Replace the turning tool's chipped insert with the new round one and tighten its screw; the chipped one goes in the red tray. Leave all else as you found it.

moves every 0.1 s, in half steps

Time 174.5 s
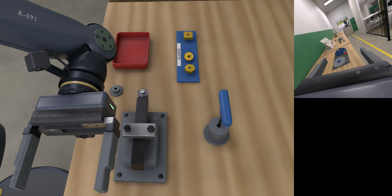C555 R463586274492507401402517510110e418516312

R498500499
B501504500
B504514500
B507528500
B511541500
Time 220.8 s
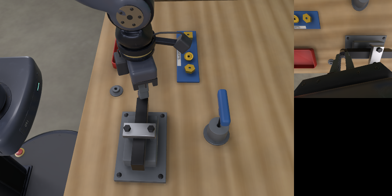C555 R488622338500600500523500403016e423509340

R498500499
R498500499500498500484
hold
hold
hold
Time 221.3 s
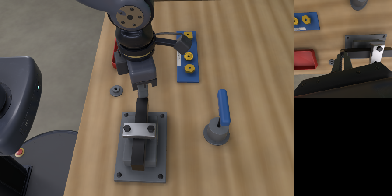C555 R488622338500600500520500402009e423509340

hold
hold
R498498499500454500500
R498498499500408500500
R498498499500392500500
R498498499500390500500
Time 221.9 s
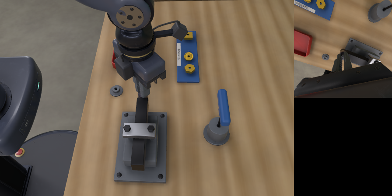C555 R488622338500600500568500426009e423509340

R498498499500390500500
R498498499500390500500
R498498499500390500500
R498498499500390500500
R498498499500388500500
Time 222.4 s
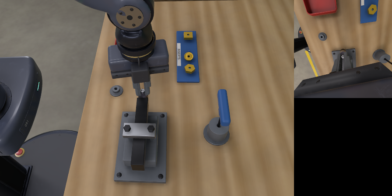C555 R488622338500600500598500521009e423509340

R498498499500390500500
R498498499500392500500
R498498499500390500500
R498498499500390500500
R498498499500388500500
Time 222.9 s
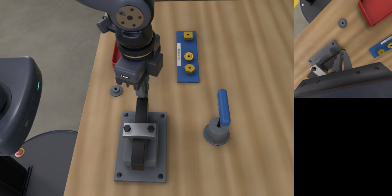C555 R488622338500600500541500591009e423509340

R498498499500392500500
R500498500500388500500
R500498500500390500500
R500498500500390500500
R500498500500390500500
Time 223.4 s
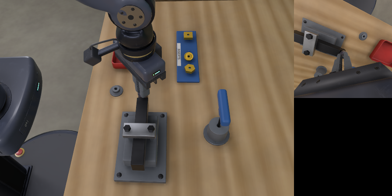C555 R488622338499600500442499581009e423509340

R500498500500390500500
R500498500500392500500
R498498499500388500500
R498498499501390498500
R498498499500390500500
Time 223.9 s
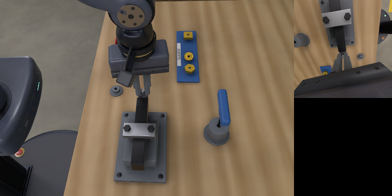C555 R488622338499600500402499481009e423509340

R498498499500390500500
R498498499500390500500
R498498499500388500500
R498498499500404500510
R498498499500482500507
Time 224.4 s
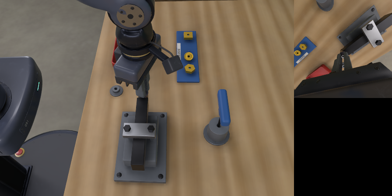C555 R488622338500600499464499407013e423509340

R498498499500566500500
R497500500500604500500
R497500500500608500500
R500500500500612500500
R500500500500612500500
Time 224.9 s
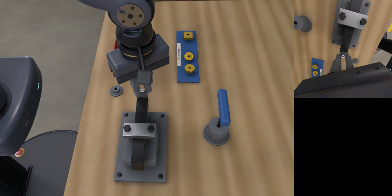C555 R487622338499600499411499455016e423509340

R498500499500612500500
R498498499500612500500
R498498499500610500500
R498498499498610499500
R498500499498610499500
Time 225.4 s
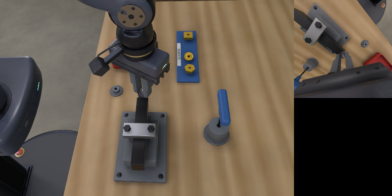C555 R488622338499600500417499555016e423509340

R499500502501610498500
R498500499501610498500
R498498499500612500500
R498498499500610500500
R500500500501610498500
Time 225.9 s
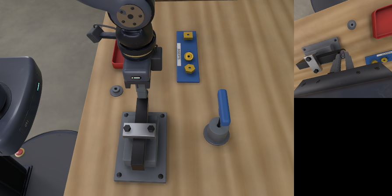C555 R488622338499600500516500599016e423509340

R498500499501610498500
R498498499500610500500
R500498500500610500500
R500500500500612500500
R498500499501612498500
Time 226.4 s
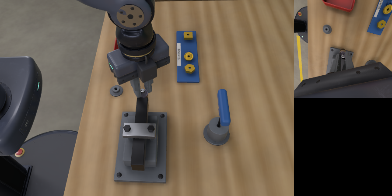C555 R488622338500600500593500536016e423509340

R498498499501612498500
R497498500500610500500
R498500499500610500500
R498500499500610500500
R498498499500612500500
